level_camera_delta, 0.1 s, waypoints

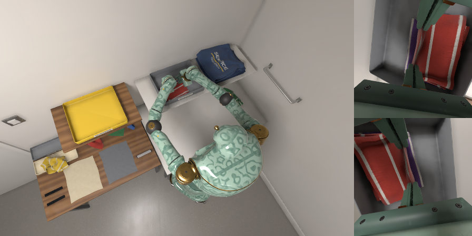R 106 1138 781, -33 90 29, -42 -41 81, 3. L 14 1139 733, -5 90 44, 42 41 -81, 3. Base. Camera 2344, 7 92 39, 100 -7 0

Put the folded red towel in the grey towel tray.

R494510511503500502501 L494511510503500501501 B500500500
